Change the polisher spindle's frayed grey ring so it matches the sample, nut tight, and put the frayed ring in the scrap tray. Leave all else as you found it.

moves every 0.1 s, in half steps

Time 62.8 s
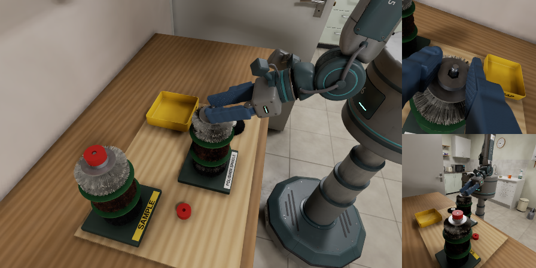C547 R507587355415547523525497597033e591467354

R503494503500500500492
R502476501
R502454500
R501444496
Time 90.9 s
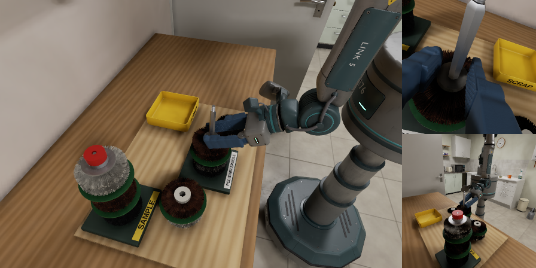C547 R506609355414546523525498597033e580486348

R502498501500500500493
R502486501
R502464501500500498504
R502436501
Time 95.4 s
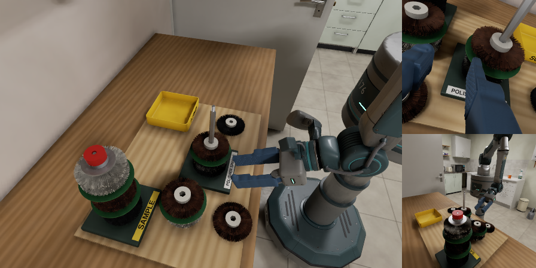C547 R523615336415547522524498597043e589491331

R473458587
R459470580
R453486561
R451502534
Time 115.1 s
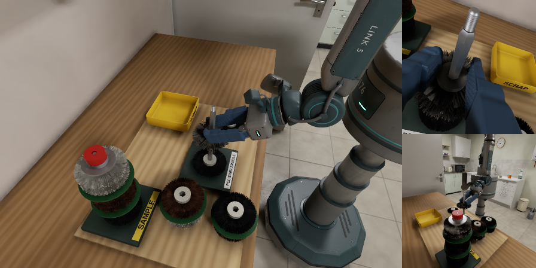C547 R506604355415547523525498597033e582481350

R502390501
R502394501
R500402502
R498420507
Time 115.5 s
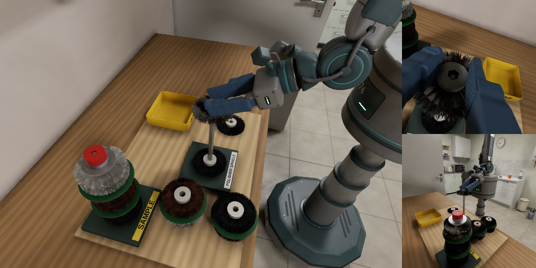C547 R506582355415547523525498597033e594463356

R492442516
R479466540
R463486567500502502500
R453506586500506502500
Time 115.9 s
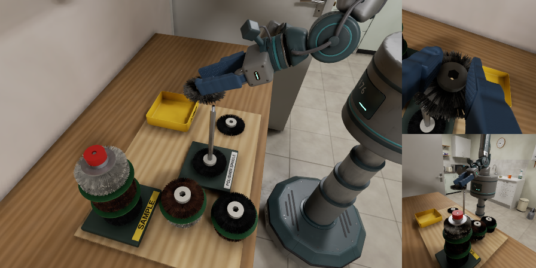C547 R502574363415547523525498597033e596458363

R452526588500508500500
R456542584500508500500
R460552580501508502500
R464560575501508502500
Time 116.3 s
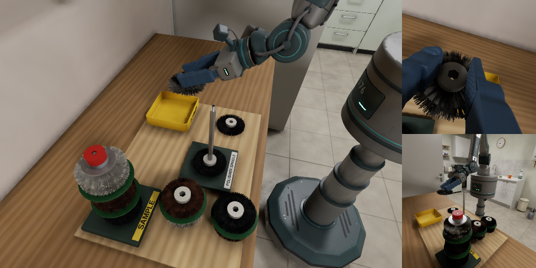C547 R490585383417547529531498595033e585466372

R466566571500508500500
R468572569500508500500
R470576567500508500500
R474578563500508500500
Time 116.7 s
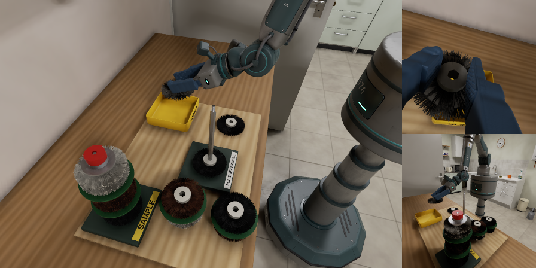C547 R483599396418547533536498593033e574481379

R475580559500508500500
R475584555500506500500
R476586553500504500500
R483576542
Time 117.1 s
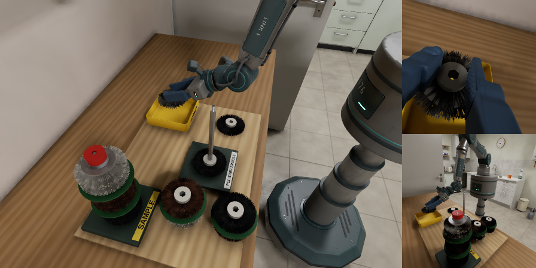C547 R477617408420547537541497591033e565498385

R490558528
R496536515
R501514506
hold
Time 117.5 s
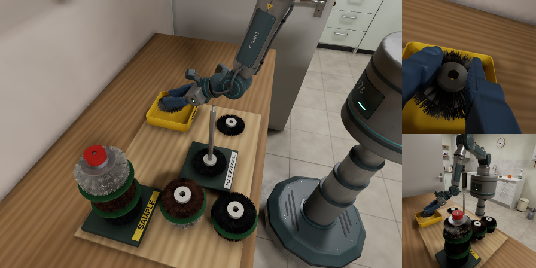C547 R475627413420547537541497591033e562507388

hold
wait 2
R501496497
hold
hold
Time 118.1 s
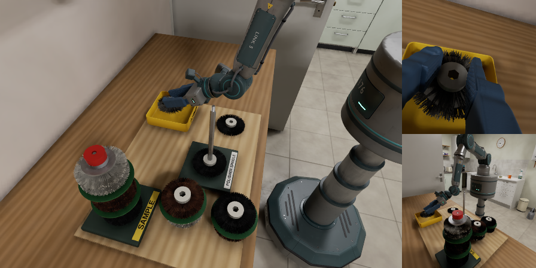C547 R475626412420547537541497591033e562507388

hold
R503512501
R503528501
R503540501
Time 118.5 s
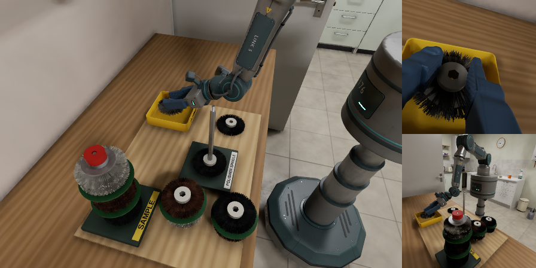C547 R475630412420547537541497591033e561510388

R502538499499500503500
R502532499
R502522499
R503510501
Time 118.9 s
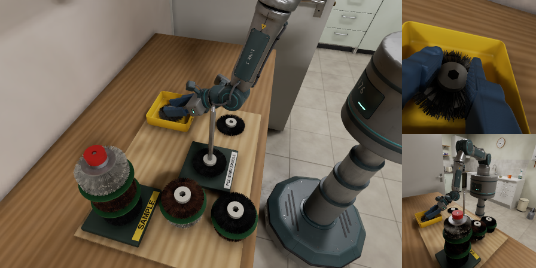C547 R475637412420547537541498591033e560518388

hold
hold
R503500501500502500510
hold
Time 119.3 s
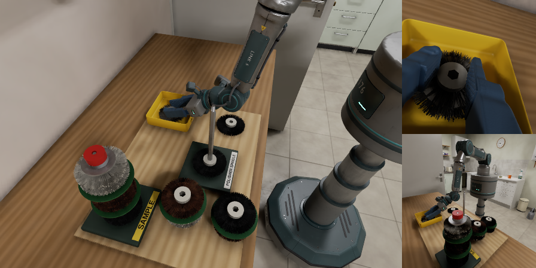C547 R475637412420546537541498591035e560518388

hold
hold
R509490500
R517474499
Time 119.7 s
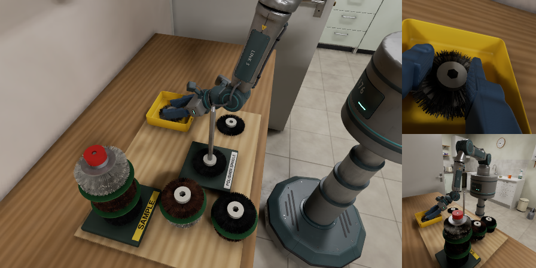C547 R476636412420547538541498591043e560517388

R531460495500504500500
R547460488500510500500
R562470481500520500500
R571478477500530500500
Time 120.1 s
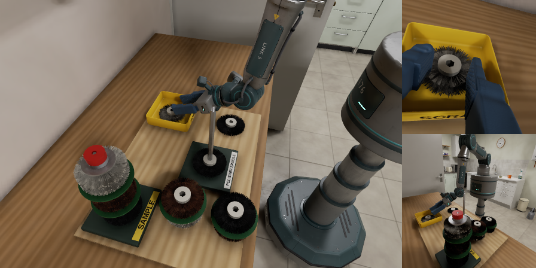C547 R487629409424547546551498586043e562509383

R574482476500538500500
R572488479500540500500
R569492479500538500500
R568496481502538499500
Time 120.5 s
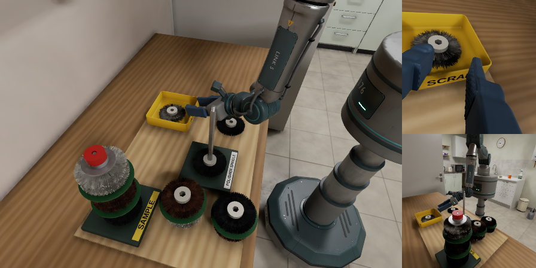C547 R501627404440547565572498569043e565505369

R568498481501538499500
R567502479500538500500
R570506479500540500500
R572508479500540500500
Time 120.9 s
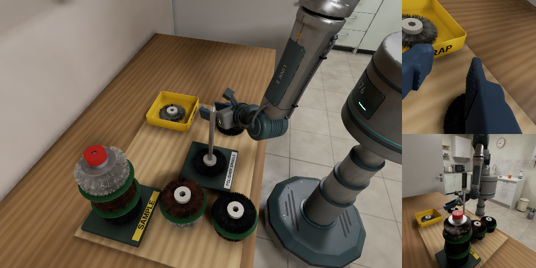C547 R516628399461547579589498545043e568507358

R574512480500536500500
R575518483498530499500
R566522490498522499500
R549526498
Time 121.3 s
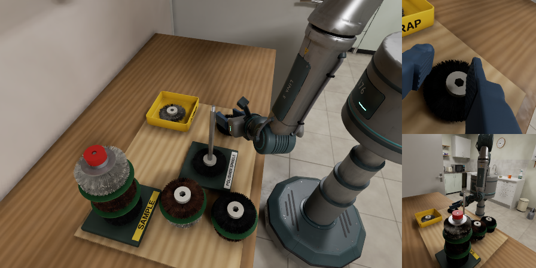C547 R530633396476547585596498528043e570510351

R530520503
R514510502
R504500501500502500500
hold
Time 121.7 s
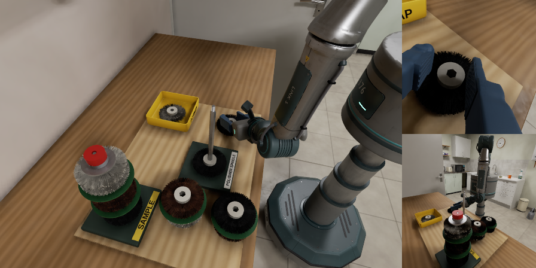C547 R533635396477547585596498527043e570512350

R501496502500500500500
R501502504
R500508508
R497514510
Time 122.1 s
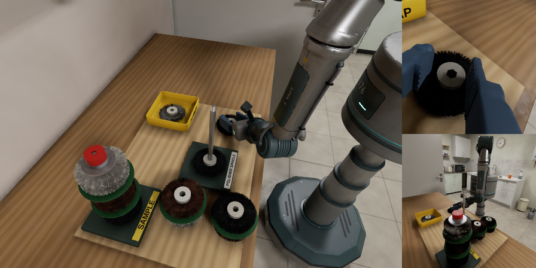C547 R532636397477547585596498527043e569513350

R497514512
R498510508
R501502504
hold
hold
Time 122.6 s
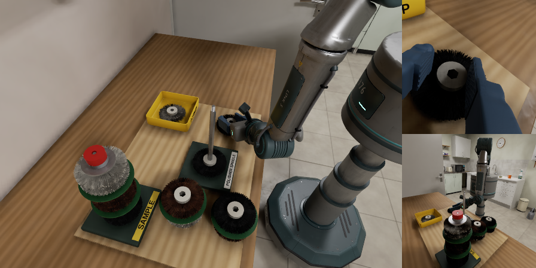C547 R532638398477547585596498527043e568516351

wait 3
R501498502
hold
hold
R501498502500500500485
hold
hold
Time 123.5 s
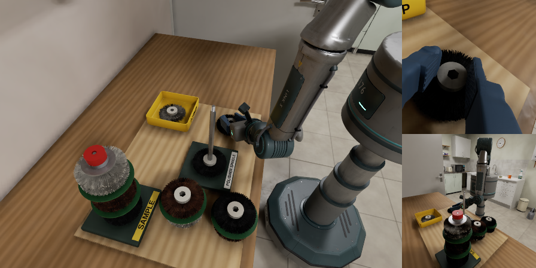C547 R531638398477547585596498527033e568516351

hold
R503494503
R502476501500500500493
R501454498500498500500
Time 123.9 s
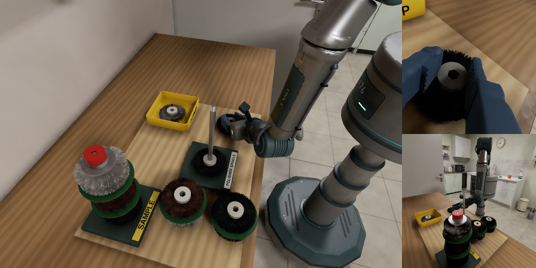C547 R531637398477547585596498527033e568514351

R498438491500492500504
R493428488500486500500
R491418482500476500500
R488410481500468500500
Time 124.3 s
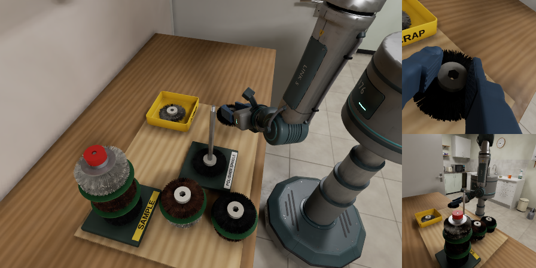C547 R530622395468547582592498538033e573499351

R488412477500466500500
R487418478502466501500
R484424476501466503500
R483428476499466502500
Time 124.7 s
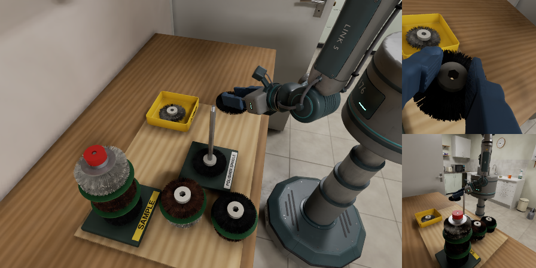C547 R526604390447547570579498561033e581481353

R483430474500466500500
R483432471501464501500
R482432467501464501500
R480432464500466500500
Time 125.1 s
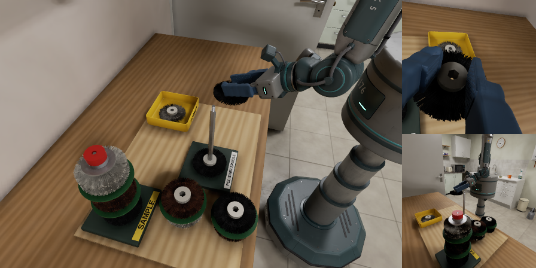C547 R522590383430547554560498580033e589467357

R478434457500466500500
R474436448498464501500
R467442436498464501500
R463452429500466500500
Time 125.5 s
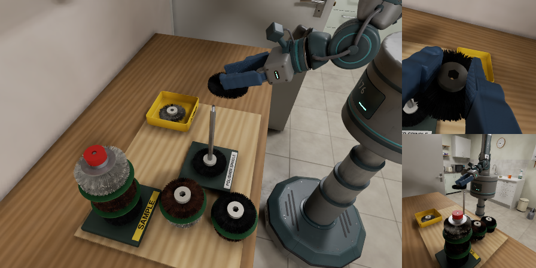C547 R516577371419547534537498593033e598457362

R462472429501476502500
R465490436499486503500
R472510450498492501500
R481518466
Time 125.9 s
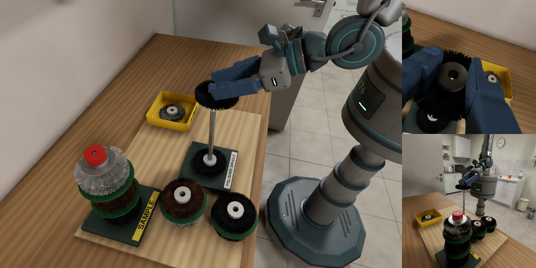C547 R508574357415547523525498597033e599457359

R494512483
R501502496
hold
hold
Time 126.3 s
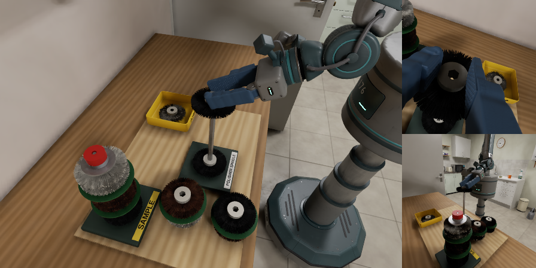C547 R506576355415547523524498597033e597459357

hold
hold
R502512501
R502528501
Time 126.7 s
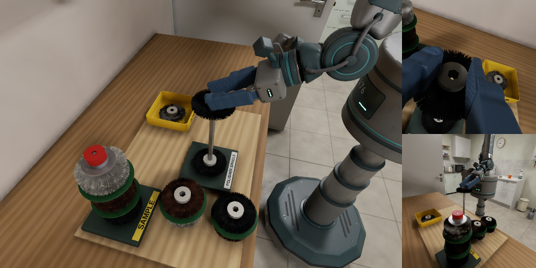C547 R506579355415547523525498597033e596460357

R500540502
R503544503
R503556503
R502568501
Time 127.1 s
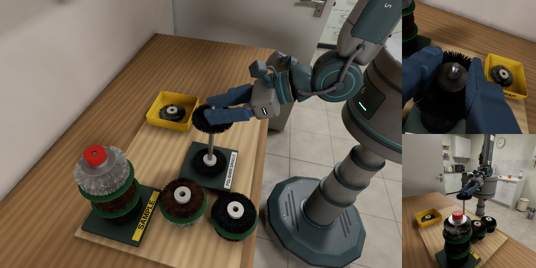C547 R506590355415547523525498597033e590468354

R500582502
R500590502
R500592502
R502592501
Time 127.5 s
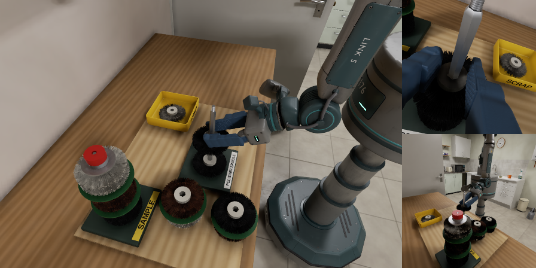C547 R506610355415547523524498597033e580485349

R502588501
R502580501
R502558501
R502538501
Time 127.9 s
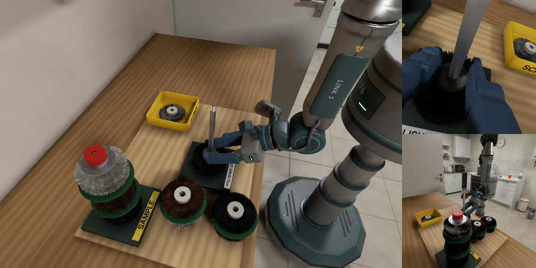C547 R506625355415547522524498597033e575501346

R502516501
hold
hold
R502498501500500500510
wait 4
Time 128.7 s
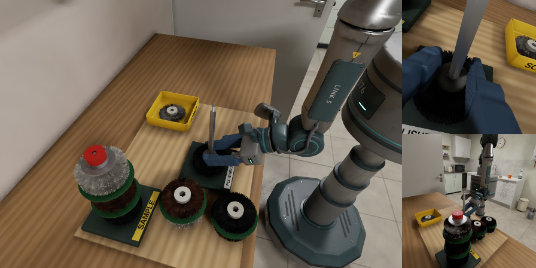C547 R506628355414547523525498597033e574503345

hold
hold
hold
R502496501
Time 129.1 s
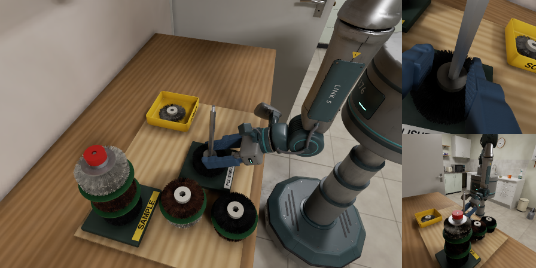C547 R506628355415547523525498597043e574503345

R509482504
R519468504
R533458500
R545458491
